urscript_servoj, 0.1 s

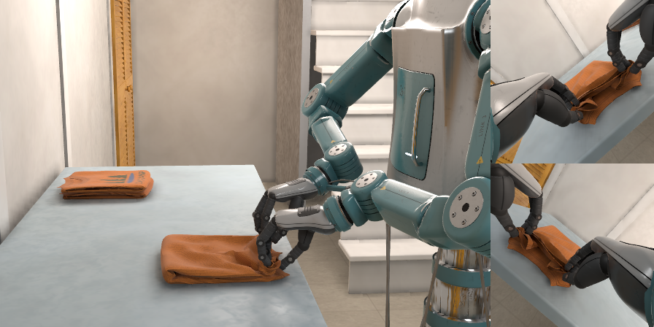R joints 44 39 -100 119 -29 -71 103, 382 -78 818, 35 19 -92, 92 13 38, 6, tips 15 37 124, 21 58 125, 4 58 125. L joints 26 35 -78 117 -30 -64 86, 389 61 818, 35 -19 -92, -92 13 -38, 14, tips 15 -33 124, 21 -61 126, 4 -61 126. Torso joints 341. Base. Camera 539 1158 1247, -8 -97 -22, -100 8 1
servoj([0.7698, 0.6862, -1.7401, 2.0845, -0.5129, -1.2423, 1.7921]) # right
rq_move(239) # right
set_thumb([0.015, 0.037, 0.124]) # right
set_index([0.021, 0.058, 0.125]) # right
set_middle([0.004, 0.058, 0.125]) # right
servoj([0.4556, 0.6161, -1.3530, 2.0495, -0.5269, -1.1244, 1.4981]) # left
rq_move(219) # left
set_thumb([0.015, -0.033, 0.124]) # left
set_index([0.021, -0.061, 0.126]) # left
set_middle([0.004, -0.061, 0.126]) # left
set_torso([0.341])
set_base([0.000, 0.000, 0.0000])

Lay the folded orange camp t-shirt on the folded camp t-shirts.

servoj([0.7805, 0.6876, -1.7334, 2.0981, -0.4602, -1.2473, 1.7669]) # right
rq_move(199) # right
set_thumb([0.015, 0.029, 0.124]) # right
set_index([0.021, 0.065, 0.125]) # right
set_middle([0.004, 0.065, 0.126]) # right
servoj([0.4636, 0.6161, -1.3493, 2.0596, -0.4825, -1.1357, 1.4792]) # left
rq_move(199) # left
set_thumb([0.015, -0.029, 0.124]) # left
set_index([0.021, -0.065, 0.125]) # left
set_middle([0.004, -0.065, 0.125]) # left
